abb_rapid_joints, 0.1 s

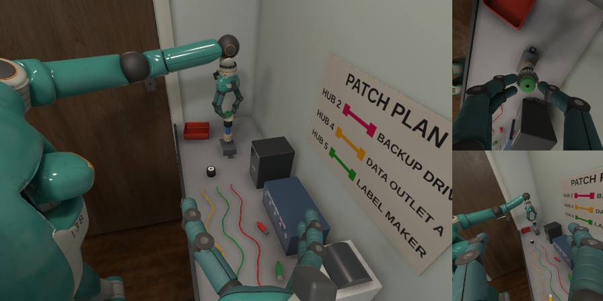R joints 25 46 31 114 -60 79 -112, 404 -260 1166, 32 94 -7, 91 -33 -25, 126, tips 0 -75 146, 12 74 147, -12 74 147. L joints 79 48 -41 48 66 -100 -157, 619 355 942, 1 1 -100, 98 20 1, 33, tips 0 25 145, 12 -24 147, -12 -25 147. Torso joints 471. Base. Camera 309 -419 1411, 29 73 -62, 93 -36 0
T_ROB_R: MoveAbsJ [24.9,45.5,31.1,114.3,-60.1,79.1,-111.8], vmax, fine, tool0;
T_ROB_R: g_MoveTo 126.1;
T_ROB_R: Set_thumb [0.0,-74.9,145.6];
T_ROB_R: Set_index [11.5,73.6,146.7];
T_ROB_R: Set_middle [-11.5,73.6,146.7];
T_ROB_L: MoveAbsJ [79.3,47.5,-40.6,48.2,66.5,-99.7,-156.9], vmax, fine, tool0;
T_ROB_L: g_MoveTo 32.6;
T_ROB_L: Set_thumb [0.0,25.3,145.3];
T_ROB_L: Set_index [11.5,-24.2,146.6];
T_ROB_L: Set_middle [-11.5,-24.5,146.8];
Set_torso [470.8];
Set_base [0.0,0.0,0.0];

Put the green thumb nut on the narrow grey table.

T_ROB_L: MoveAbsJ [79.4,47.4,-40.6,48.1,66.4,-99.7,-157.2], vmax, fine, tool0;
T_ROB_L: g_MoveTo 32.7;
T_ROB_L: Set_thumb [0.0,25.6,145.3];
T_ROB_L: Set_index [11.5,-23.9,146.5];
T_ROB_L: Set_middle [-11.5,-25.4,146.7];
Set_base [0.0,0.2,0.0];
